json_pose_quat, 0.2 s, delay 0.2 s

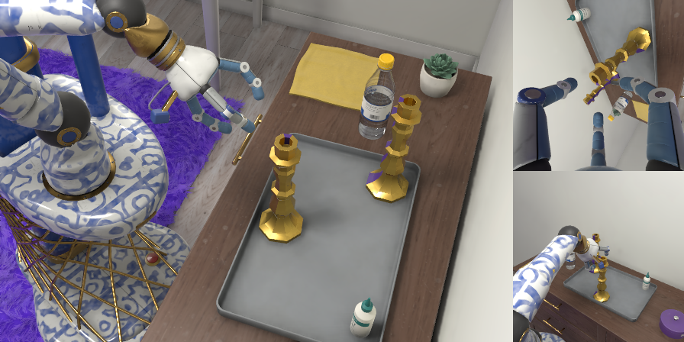R 444 141 1110, 63 36 -69, -74 55 -39, 71, tips 0 -44 146, 38 22 147, -38 22 147. Base. Camera 939 -371 1835, -42 47 -77, 74 67 0
{"arm": {"position": [0.444, 0.141, 1.110], "rotation": [0.393, -0.476, 0.786, -0.010], "gripper": 0.071, "thumb": [0.000, -0.044, 0.146], "index": [0.038, 0.022, 0.147], "middle": [-0.038, 0.022, 0.147]}, "base": [0.000, 0.000, 0.000]}

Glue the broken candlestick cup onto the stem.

{"arm": {"position": [0.427, 0.136, 1.144], "rotation": [0.395, -0.481, 0.783, -0.008], "gripper": 0.072, "middle": [-0.039, 0.021, 0.147]}}
